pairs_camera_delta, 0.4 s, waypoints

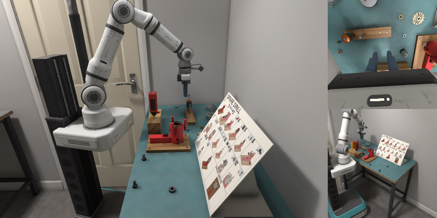R 124 -88 1149, 5 92 39, -3 39 -92, 23. Camera 564, -5 -92 -39

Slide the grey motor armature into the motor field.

position x=+34 y=-40 z=+117 rotation rx=+0.4 ry=+0.0 rz=-0.1
